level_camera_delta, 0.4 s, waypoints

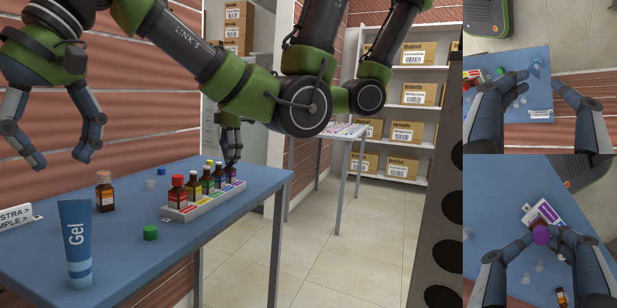R 0 207 888, 2 100 -6, 38 -7 -92, 17, tips 0 -17 144, 12 18 146, -12 15 146. L -217 92 385, 5 100 5, -68 7 -73, 34, tips 0 26 146, 12 -25 147, -12 -25 147. Base. Camera 1091, 1 22 98, 100 -4 0

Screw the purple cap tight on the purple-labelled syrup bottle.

R501499500501582500485t500518492i500484494m500487494 L500500500500500500501t500500500i500500500m500500500 B500500500
